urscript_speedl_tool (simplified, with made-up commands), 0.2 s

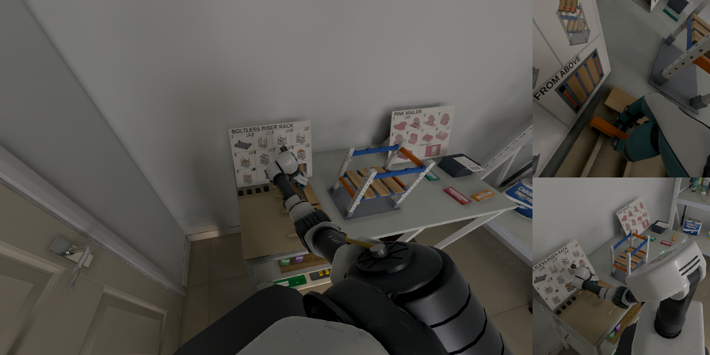R 140 675 606, -21 97 10, 96 19 20, 7, tips 15 36 124, 23 58 126, 6 58 126, -10 40 63, -21 40 56. Base. Camera 712, 0 71 70, 100 0 0

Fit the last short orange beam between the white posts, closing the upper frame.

speedl(in_tool([0.018, -0.019, -0.098, 0.00, 0.00, 0.00]), a=5)
rq_move(255)
set_thumb([0.000, 0.000, 0.000])
set_index([0.000, 0.000, 0.000])
set_middle([0.000, 0.000, 0.000])
set_ring([0.000, 0.000, -0.006])
set_little([0.000, 0.000, 0.000])
set_base([0.000, 0.000, 0.00])
